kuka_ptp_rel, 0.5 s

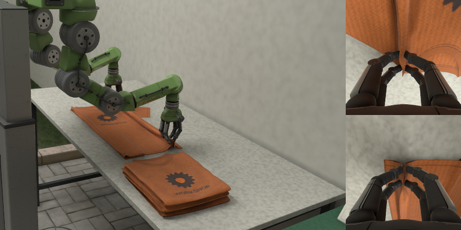R joints 5 -9 55 58 135 127 -44, 513 -237 48, 3 0 -100, -99 11 -3, 1, tips 18 -6 147, 18 11 147, -18 7 147, -18 -10 148. L joints 17 19 31 51 43 -122 18, 580 350 48, 4 -1 -100, -99 11 -4, 1, tips 19 5 147, 18 -12 148, -18 -8 148, -18 9 147. Torso joints 735. Base. Camera -613 -1524 775, 62 71 -34, 77 -64 8

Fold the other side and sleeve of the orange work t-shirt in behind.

R: PTP_REL {A1 0.09, A2 -12.55, A3 9.70, A4 10.67, A5 -3.80, A6 5.90, A7 -3.95}
R: GRIP(0.0)
L: PTP_REL {A1 2.58, A2 -12.85, A3 12.37, A4 10.41, A5 8.02, A6 -9.01, A7 3.92}
L: GRIP(0.0)
